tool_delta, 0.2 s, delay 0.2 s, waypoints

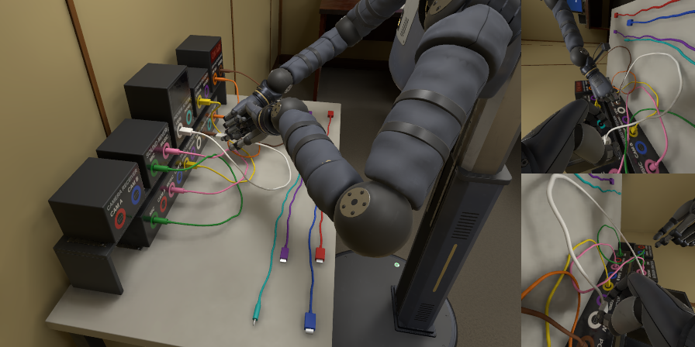R -104 590 943, -76 63 14, -18 0 -98, 7, tips 18 31 124, 15 61 125, 7 45 63, -10 43 56, -22 42 51. L -59 494 762, -74 66 14, -19 0 -98, 18, tips 15 -24 124, 16 -70 126, 6 -44 74, -10 -40 66, -21 -39 59. Base. Camera 673, 0 61 79, 100 0 0

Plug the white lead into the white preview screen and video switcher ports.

R512499522500500500493t502520493i503480493m500500501r500500500l500500501 L501500500500500500501t500500500i500500500m500500500r500499499l500500500 B500500500
